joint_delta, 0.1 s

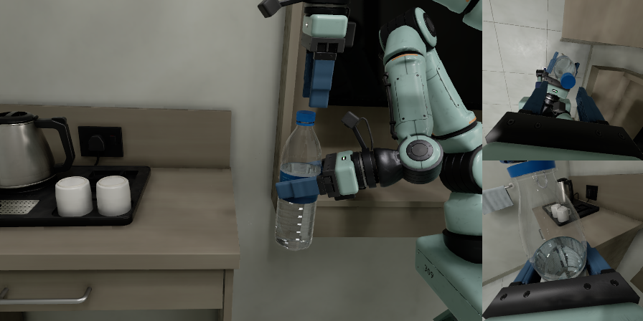R joints -10 19 34 137 64 -85 135, 357 -85 948, 89 -33 -33, -35 -94 1, 71. L joints -66 40 -50 42 11 107 -158, 330 -64 1113, -1 -7 -100, -8 -99 7, 56. Torso joints 229. Camera 494 509 1199, -8 -94 -33, -100 7 4

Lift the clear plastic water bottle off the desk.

R482510508500517479503494 L509534503457480525481500
